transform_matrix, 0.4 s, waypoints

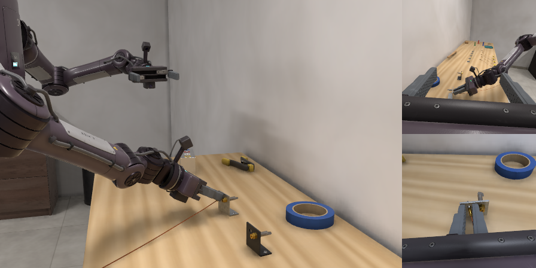R 597 -153 49, 85 21 -49, 24 -97 0, 11. L 493 115 335, 17 -98 -7, -99 -17 -2, 110. Camera 355 -1006 373, 23 95 -19, 97 -24 -1
right matrix: 0.476 0.237 0.847 0.597 0.115 -0.972 0.207 -0.153 0.872 -0.001 -0.490 0.049; gripper: 0.011
left matrix: -0.008 -0.986 0.167 0.493 -0.073 -0.166 -0.983 0.115 0.997 -0.020 -0.070 0.335; gripper: 0.110

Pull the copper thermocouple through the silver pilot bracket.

right matrix: 0.484 0.245 0.840 0.586 0.119 -0.969 0.215 -0.156 0.867 -0.004 -0.498 0.060
left matrix: -0.009 -0.986 0.167 0.493 -0.073 -0.166 -0.983 0.115 0.997 -0.021 -0.071 0.335
